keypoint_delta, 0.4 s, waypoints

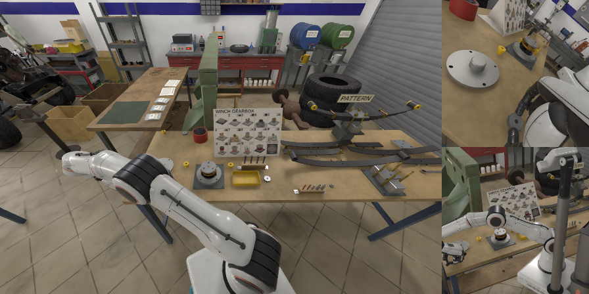R -419 706 416, 0 100 0, 100 0 9, 14, tips 24 42 154, 25 91 156, 9 62 91, -14 58 81, -31 59 73. Base. Camera 720, 0 69 73, 100 0 0

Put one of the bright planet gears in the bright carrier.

R571450520511500501485500499t502515494i503485493m500502498r499502499l500500499
